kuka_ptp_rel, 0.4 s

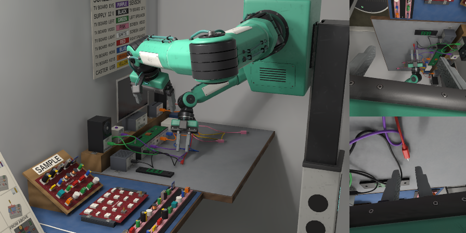R joints 36 47 -73 97 78 -54 -61, 457 -164 64, -9 49 -87, -99 -16 1, 27. L joints 58 91 -66 134 108 -63 -60, 377 306 389, 3 -51 -86, 99 -10 10, 110. Torso joints 849. Base. Camera -226 1705 803, 34 -89 -29, -93 -36 1

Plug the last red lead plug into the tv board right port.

R: PTP_REL {A1 -0.66, A2 -0.64, A3 -0.10, A4 -1.70, A5 0.14, A6 0.74, A7 -1.36}
